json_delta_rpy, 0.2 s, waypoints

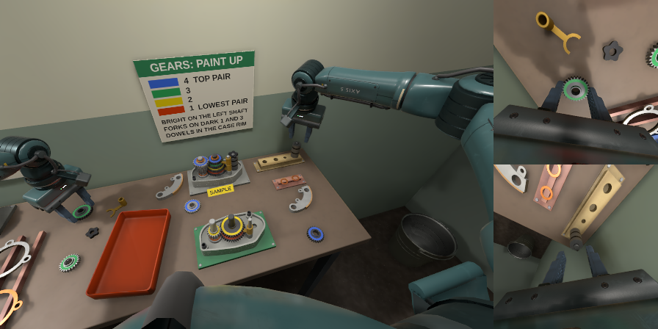R 584 -333 109, 17 -16 -97, 68 73 0, 39. L 545 330 17, 0 0 -100, -84 55 0, 46. Base. Camera 109 -22 498, 70 -20 -69, -27 -96 0

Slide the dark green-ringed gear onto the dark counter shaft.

{"right": {"position": {"x": -0.1, "y": -0.1, "z": 0.1}}, "left": {"position": {"x": -5.5, "y": -12.3, "z": 22.9}, "rotation": {"roll": 0.0, "pitch": 0.0, "yaw": 0.5}, "grip": 0.33}}
